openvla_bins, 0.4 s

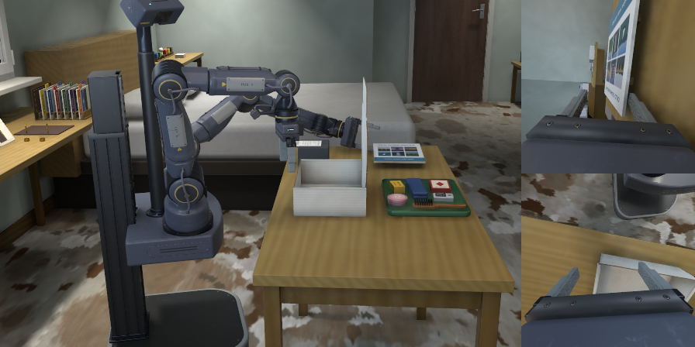R 76 -32 1746, 3 95 30, -15 -29 95, 110. L 436 -135 2371, 92 27 -30, -17 93 32, 76. Base. Camera 643, -4 -95 -30

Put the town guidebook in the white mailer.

128 128 128 128 128 128 255 143 129 123 128 128 128 176 128 128 128
